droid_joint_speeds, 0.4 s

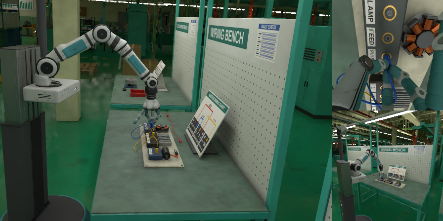R joints -18 50 88 -5 39 59, 642 174 902, 7 -4 -100, 79 -60 8, 4, tips 0 -10 145, 111 -36 131, 6 8 146, -6 7 145, -110 -35 132. Torso joints 764. Base. Camera 895 -1758 1531, -8 96 -27, 99 10 6

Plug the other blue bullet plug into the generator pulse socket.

[0.00, 0.02, 0.00, 0.00, -0.02, 0.01, 1.00, 0.000, 0.000, 0.000, -0.017, 0.006, 0.014, 0.000, 0.000, 0.000, 0.000, 0.000, 0.000, 0.021, 0.007, 0.016, 0.000, 0.000, 0.000, 0.000]
